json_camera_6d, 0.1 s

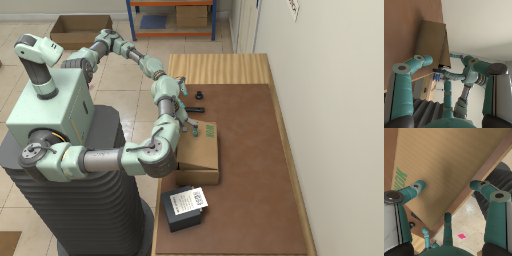R -43 29 1255, 20 66 72, -98 11 16, 96, tips 0 -57 146, 48 28 147, -48 27 147. L -53 -114 1376, 54 68 -50, 56 -73 -40, 70, tips 0 43 146, 37 -21 147, -37 -22 147. Base. Camera 1077, -2 -67 -74
{"right": {"position": [-0.043, 0.029, 1.255], "rotation": [-0.029, 0.742, -0.670, -0.980, 0.110, 0.164], "gripper": 0.096, "thumb": [0.000, -0.057, 0.146], "index": [0.048, 0.028, 0.147], "middle": [-0.048, 0.027, 0.147]}, "left": {"position": [-0.053, -0.114, 1.376], "rotation": [0.634, 0.062, 0.771, 0.557, -0.728, -0.399], "gripper": 0.070, "thumb": [0.000, 0.043, 0.146], "index": [0.037, -0.021, 0.147], "middle": [-0.037, -0.022, 0.147]}, "base": [0.000, 0.000, 0.000]}

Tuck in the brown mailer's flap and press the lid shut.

{"right": {"position": [-0.050, 0.041, 1.268], "rotation": [-0.030, 0.740, -0.672, -0.997, 0.027, 0.074], "gripper": 0.094, "thumb": [0.000, -0.055, 0.147], "index": [0.048, 0.027, 0.147], "middle": [-0.047, 0.027, 0.147]}, "left": {"position": [-0.053, -0.114, 1.376], "rotation": [0.634, 0.063, 0.771, 0.557, -0.728, -0.399], "gripper": 0.069, "thumb": [0.000, 0.042, 0.146], "index": [0.037, -0.021, 0.147], "middle": [-0.037, -0.022, 0.147]}, "base": [0.000, 0.000, 0.000]}
